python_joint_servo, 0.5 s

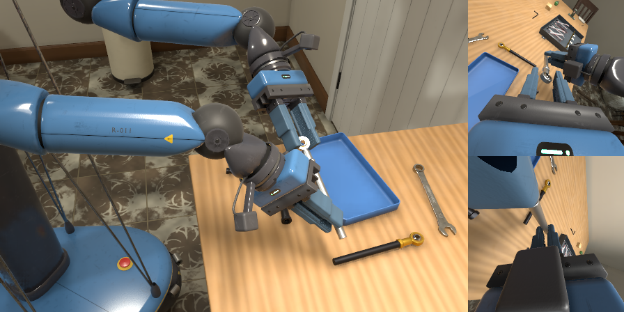R joints -31 21 63 -21 -36 -61, 653 79 106, 75 21 -63, 62 14 78, 11. L joints 13 -2 94 57 -59 131, 569 164 159, 68 -58 -44, -49 -82 30, 32. Torso joints 780. Camera 715 -350 627, -34 64 -69, 88 47 0
right.servo_j([-0.549, 0.367, 1.095, -0.371, -0.626, -1.059])
right.gripper.move(0.011)
left.servo_j([0.228, -0.030, 1.648, 0.993, -1.030, 2.284])
left.gripper.move(0.032)
torso.move(0.780)

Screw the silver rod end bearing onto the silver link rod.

right.servo_j([-0.548, 0.366, 1.098, -0.368, -0.627, -1.060])
right.gripper.move(0.000)
left.servo_j([0.228, -0.031, 1.646, 0.998, -1.026, 2.914])
left.gripper.move(0.003)
